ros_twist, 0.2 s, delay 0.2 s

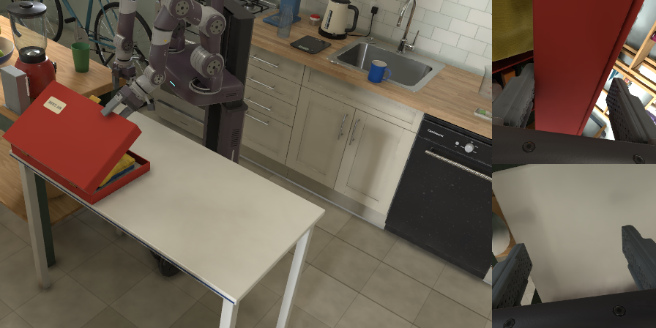R 297 -113 937, 0 0 -100, -43 90 0, 92. L 450 217 1021, 77 6 -64, 60 29 74, 71. Base. Camera 905 1857 2048, -45 -68 -58, -87 47 12

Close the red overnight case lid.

right_twist: {linear: {x: 0.000, y: 0.000, z: 0.000}, angular: {x: 0.00, y: 0.00, z: 0.00}}
right_gripper: {position: 0.092}
left_twist: {linear: {x: -0.036, y: -0.015, z: -0.061}, angular: {x: 0.00, y: -0.06, z: -0.03}}
left_gripper: {position: 0.072}
cmd_vel: {linear: {x: 0.000, y: 0.000}, angular: {z: 0.00}}
